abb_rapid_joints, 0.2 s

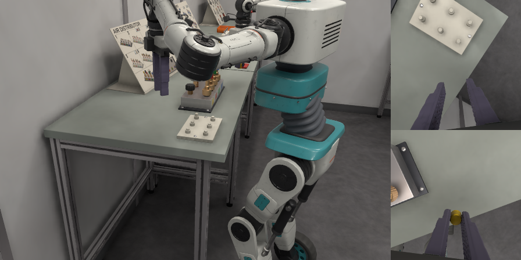R joints 108 57 -105 121 -82 85 70, 384 -235 959, 0 -1 -100, -13 -99 1, 20. L joints 98 92 -77 126 103 -107 -82, 299 401 1028, 0 0 -100, -89 46 0, 40. Torso joints 364. Base. Camera -396 1185 1390, 53 -73 -43, -81 -59 2
T_ROB_R: MoveAbsJ [108.1,56.9,-105.4,121.3,-82.0,85.1,70.3], vmax, fine, tool0;
T_ROB_R: g_MoveTo 20.0;
T_ROB_L: MoveAbsJ [97.8,92.3,-76.6,126.1,102.7,-107.3,-82.0], vmax, fine, tool0;
T_ROB_L: g_MoveTo 39.7;
Set_torso [364.1];
Set_base [0.0,0.0,0.0];

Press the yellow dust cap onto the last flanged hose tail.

T_ROB_R: MoveAbsJ [110.2,49.3,-104.6,123.5,-78.4,83.6,79.4], vmax, fine, tool0;
T_ROB_R: g_MoveTo 9.5;
